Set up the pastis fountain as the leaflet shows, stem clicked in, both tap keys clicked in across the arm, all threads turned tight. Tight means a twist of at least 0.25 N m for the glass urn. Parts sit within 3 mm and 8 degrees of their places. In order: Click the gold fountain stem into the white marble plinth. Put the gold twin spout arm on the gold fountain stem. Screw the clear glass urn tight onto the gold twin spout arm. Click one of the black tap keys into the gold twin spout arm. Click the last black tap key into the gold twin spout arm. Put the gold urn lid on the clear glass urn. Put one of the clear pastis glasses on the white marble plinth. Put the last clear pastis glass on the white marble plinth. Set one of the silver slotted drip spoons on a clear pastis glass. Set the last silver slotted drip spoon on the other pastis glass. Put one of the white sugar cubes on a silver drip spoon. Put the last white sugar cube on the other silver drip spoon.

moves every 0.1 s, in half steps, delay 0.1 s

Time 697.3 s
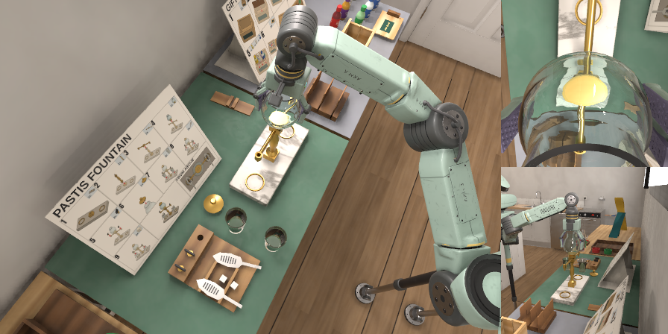C564 R526671373500600500419500558098e604645346

R496500499500612500500
R496500499500612500500
R496500499500610500500
R496500501502610500500
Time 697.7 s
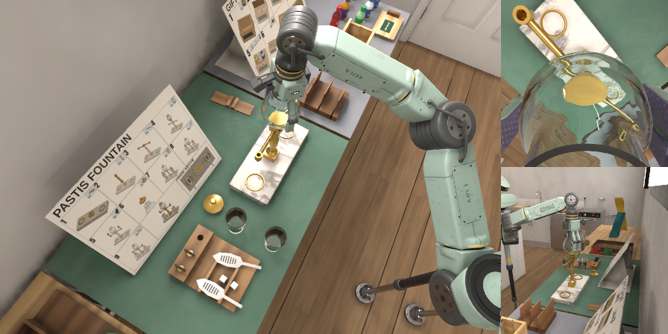C564 R526671373500600500486500599098e605642345

R496500501502610500500
R496500501502610500500
R496500501502612500500
R498500502502608500500
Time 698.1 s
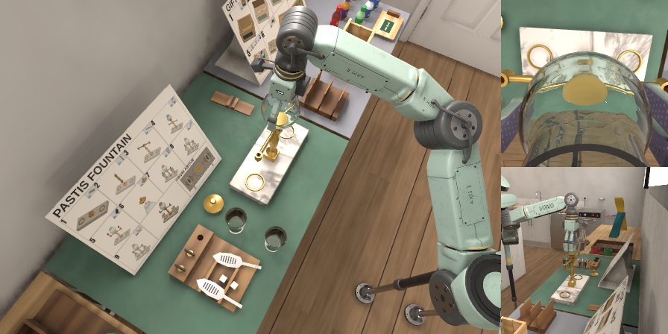C564 R526671373500600500560500580098e606639343

R498500502502610500500e499492496
R498500502500610500500
R498500502500610500500e497496495
R498500502500610500500e498506502
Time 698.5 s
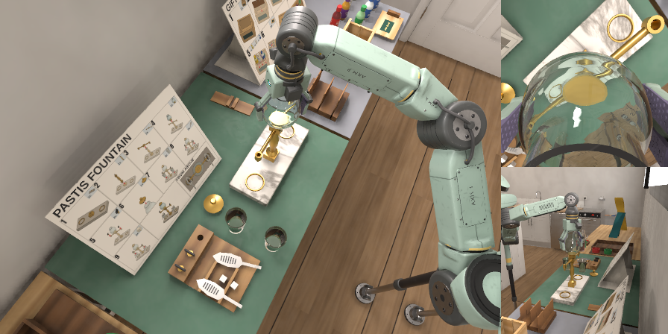C564 R526671373500600500599500513098e606637342

R498500502500610500500
R500500502500612500500e498496500
R500500502500610500500e497504504
R500498502500610500500
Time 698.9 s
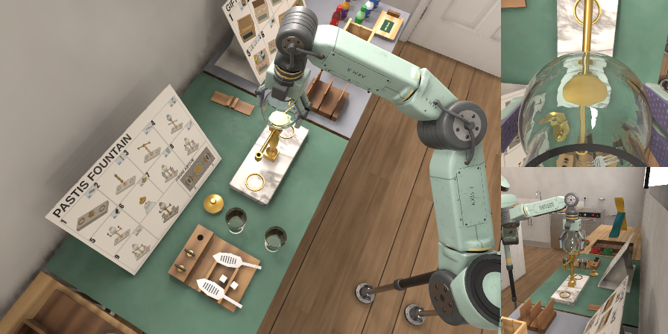C564 R526671373500600500579500439098e606637343

R500498502500612500500
R500498500500610500500
R500498500500610500500
R500498500500586500500
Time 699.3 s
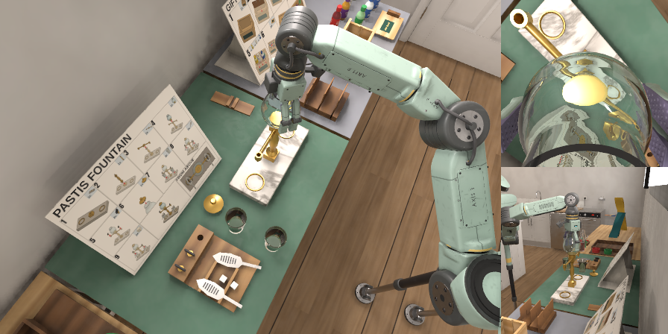C564 R526671373500600500512500401098e606634341

R500498500500546500500
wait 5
R500496500
hold
hold
